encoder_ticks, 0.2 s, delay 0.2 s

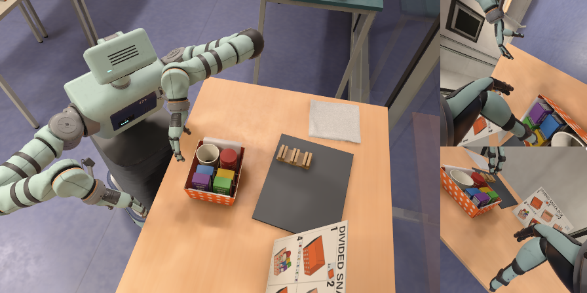R joints 84 89 -32 120 127 -89 43, 499 -220 193, 0 0 -100, 76 64 0, 81, tips 13 -11 103, 18 90 104, 4 89 105. L joints 135 62 -71 124 116 -87 67, 448 19 232, 21 16 -96, -61 79 -1, 81, tips 13 11 103, 18 -89 104, 3 -90 105. Torso joints 104. Base. Camera 957 -244 1023, -45 35 -82, 64 77 -2
3002,3062,1687,3408,3499,1032,2541,81,13,-11,103,18,90,104,4,89,105,3579,2749,1239,3454,3372,1055,2810,81,13,11,103,18,-89,104,3,-90,105,104,0,0,2048

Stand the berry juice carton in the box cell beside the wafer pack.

done
